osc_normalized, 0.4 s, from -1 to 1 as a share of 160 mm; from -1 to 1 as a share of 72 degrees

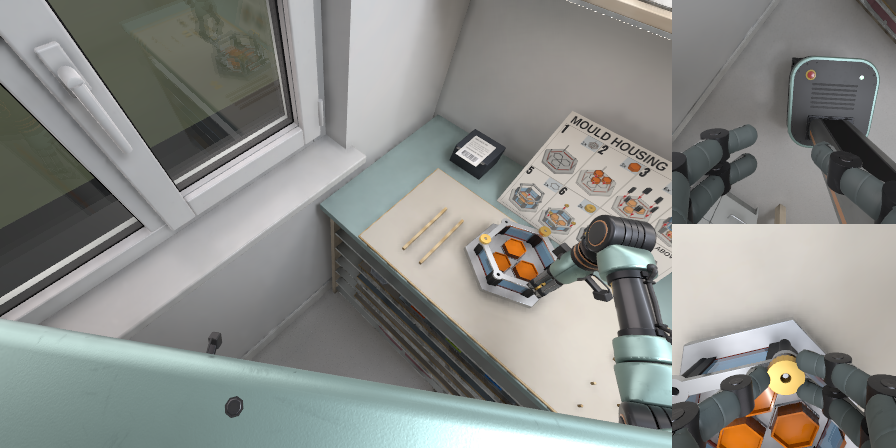R 457 -435 104, 0 0 -100, -59 81 0, 17, tips 0 -18 145, 12 17 146, -12 16 146. L 131 240 107, 0 0 -100, 0 -100 0, 38, tips 0 28 146, 12 -27 147, -12 -27 147. Base. Camera 119 9 826, 51 8 -86, 15 -99 0

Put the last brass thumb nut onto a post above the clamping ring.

[-0.006, -0.001, 0.000, 0.003, -0.003, -0.654, 0.96, 0.000, 0.000, 0.000, 0.000, 0.000, 0.000, 0.000, 0.000, 0.000, 0.000, 0.000, 0.000, 0.000, 0.000, 0.000, 0.39, 0.000, 0.000, 0.000, 0.000, 0.000, 0.000, 0.000, 0.000, 0.000, 0.000, 0.000, 0.000]
